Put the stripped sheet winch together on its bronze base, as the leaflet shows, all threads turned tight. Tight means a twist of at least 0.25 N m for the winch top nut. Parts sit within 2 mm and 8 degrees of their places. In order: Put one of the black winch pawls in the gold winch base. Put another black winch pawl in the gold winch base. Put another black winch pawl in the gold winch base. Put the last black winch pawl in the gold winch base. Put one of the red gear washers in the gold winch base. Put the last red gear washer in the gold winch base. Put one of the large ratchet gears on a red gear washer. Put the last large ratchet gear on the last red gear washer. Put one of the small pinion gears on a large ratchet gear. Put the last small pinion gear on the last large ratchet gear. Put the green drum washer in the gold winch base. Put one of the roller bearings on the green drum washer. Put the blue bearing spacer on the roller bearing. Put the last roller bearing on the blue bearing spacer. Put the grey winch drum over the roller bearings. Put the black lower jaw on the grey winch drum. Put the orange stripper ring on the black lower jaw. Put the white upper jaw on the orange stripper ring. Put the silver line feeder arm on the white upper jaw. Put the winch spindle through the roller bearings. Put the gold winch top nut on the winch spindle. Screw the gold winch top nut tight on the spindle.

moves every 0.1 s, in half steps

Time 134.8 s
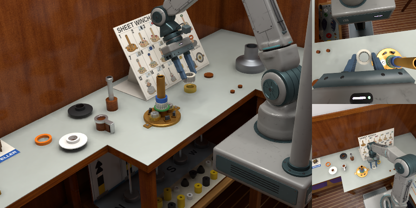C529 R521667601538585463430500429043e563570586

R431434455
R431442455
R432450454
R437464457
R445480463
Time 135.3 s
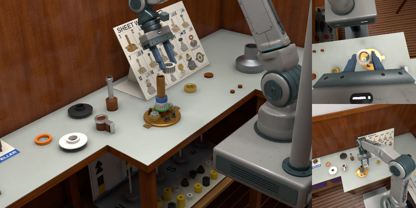C529 R503652590538585463430500429043e557570582

R462500474
R479512485e488510511
R492512494
hold
hold
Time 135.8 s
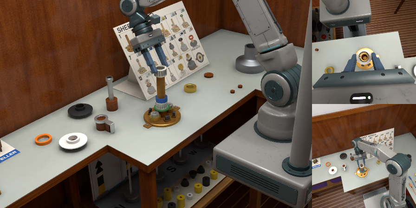C529 R497654586538585463430500429043e553572584

hold
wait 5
R502504501
R503510502
R502512501
R500514500
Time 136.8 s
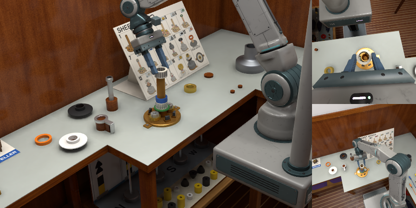C529 R498655586538585463430500429043e553573584

R500522500
R503534502
R503548502
R503558502
R503562502
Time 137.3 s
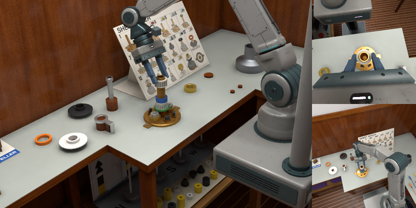C529 R497665586538585463430500429043e550575587

R503558502
R503544502
R503528502
R503512502
hold
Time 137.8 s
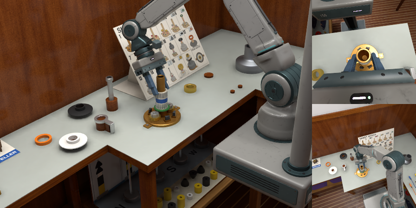C529 R497675586538585463430500429043e547578589

R503504502
hold
R503504502500502500510
R503504502500500500508
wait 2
R499500497
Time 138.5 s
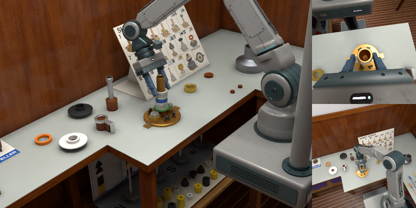C529 R498675586538585463430500429051e547578589

hold
hold
hold
R495486511
R490472522
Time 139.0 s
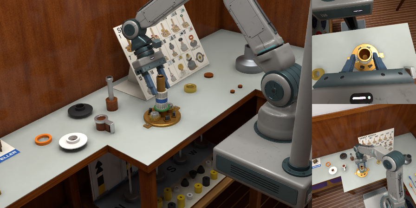C529 R497673587538585463430500429051e547578589

R488470535502500501500
R494476547502498501500
R503484563502496501500
R515488578503496502503
R534492589504494505500
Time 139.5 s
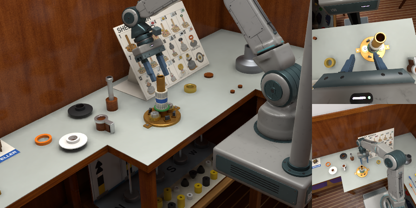C529 R498668603537586465432500427054e548579593

R551494593504490505506
R566494588505488503500
R573494581505488503505
R580494574503488502500e547486513
R584494572503488502505
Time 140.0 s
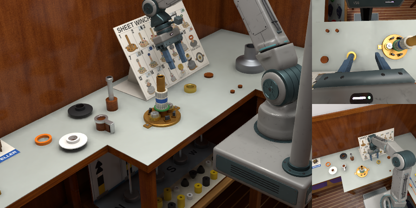C529 R517667625537588472440500420069e558577597

R585494570502488504500
R585494568504488505506
R586494566505486503500
R586494566503486502500
R587494567503488502500
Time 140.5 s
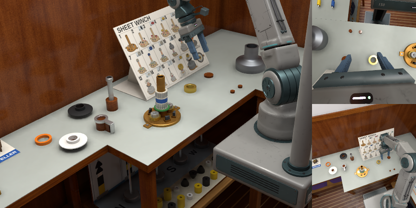C529 R539665643537590478449500414075e569574598

R587494567502488504500
R587494564502486504500
R590494564503486502500
R589494565503488502500
R589496565502488504500
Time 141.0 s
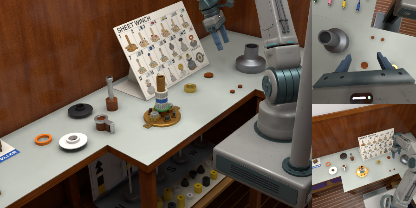C529 R563663660536592484460500409075e579573599

R589498565502488504500e541508518
R588498563502488504500
R588498563502488504500
R588500563503488502500
R581508558503488502500
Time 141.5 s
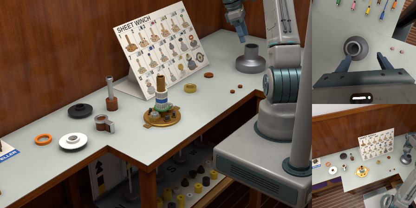C529 R586663677534593489470500405075e589576605

R570516550503490502500
R547524534501494503500
R525526517502496501500
R508518506
hold
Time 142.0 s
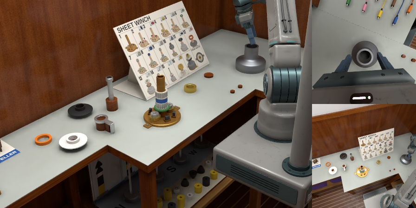C529 R595668683533594491474500403075e593579609

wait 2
R500500500
R500502500
R497518501
R493536500
R494544498
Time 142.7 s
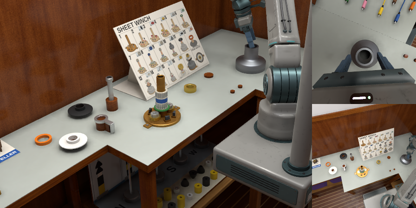C529 R594674683533594492475500403075e593580611

R498542499
R500532500
R500524500
hold
hold
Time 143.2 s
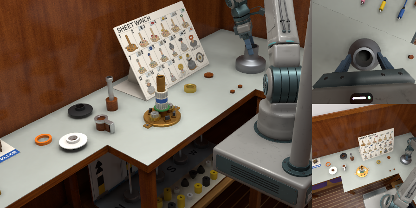C529 R594680683533594492475500403075e592583613

R500500500
R500500500500500500470
hold
hold
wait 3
R493478493500496500500
